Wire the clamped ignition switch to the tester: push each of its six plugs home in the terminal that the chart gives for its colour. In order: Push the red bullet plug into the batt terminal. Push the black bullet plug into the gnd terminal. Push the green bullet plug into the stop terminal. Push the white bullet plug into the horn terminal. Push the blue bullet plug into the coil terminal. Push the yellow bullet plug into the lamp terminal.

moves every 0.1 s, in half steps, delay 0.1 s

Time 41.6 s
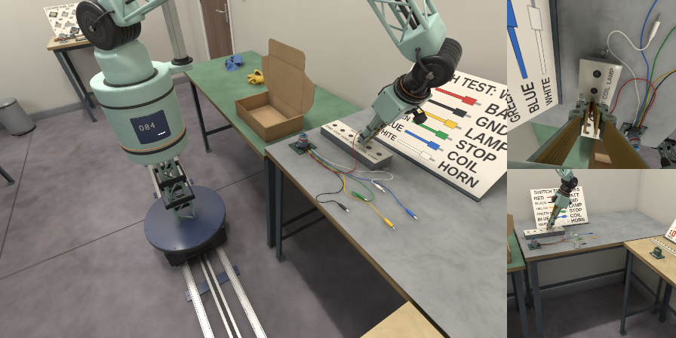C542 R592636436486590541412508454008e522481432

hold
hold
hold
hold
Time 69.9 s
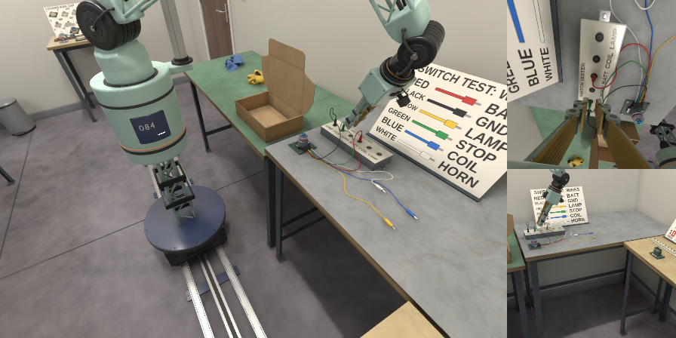C542 R584625448484590540410503456019e517466440

R495464439467512489500
R495472442464512487500
R495474439462510488500
R496482441461508487500
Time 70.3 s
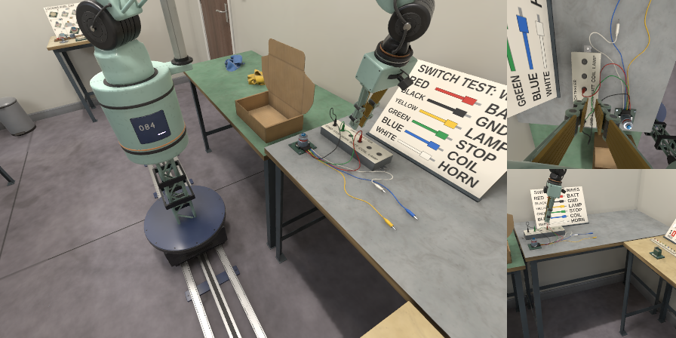C542 R583618435495598519407502464019e509450444

R499492443460506488500
R499500446460504488500
R502504449461504487500
R503510457465502488500
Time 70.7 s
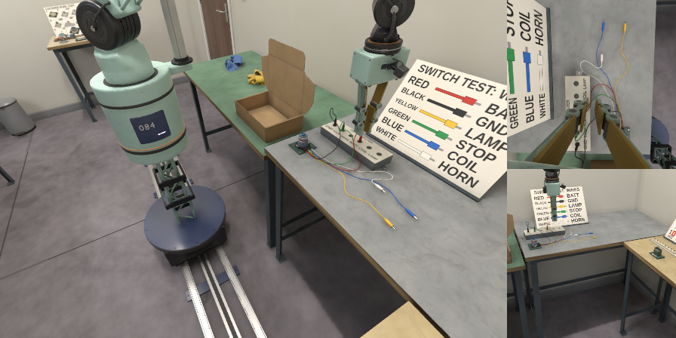C542 R583618423505600494405503468019e505443449

R505514467468498491500
R505516470470498492500
R505518473473498492500
R504518477475498492500
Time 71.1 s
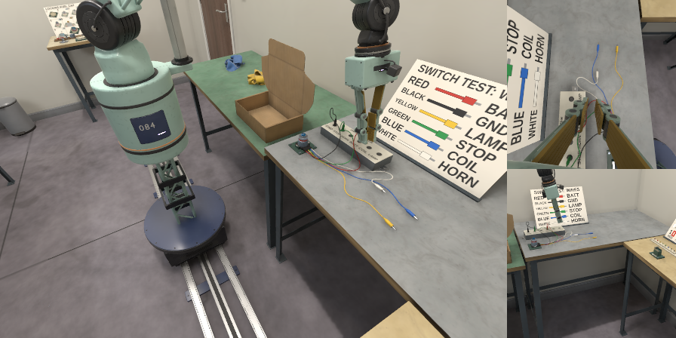C542 R583621416512596475406503466019e506444453

R506520478478498491500
R504520477478498491500
R506522476477496493500
R506524478478496494500
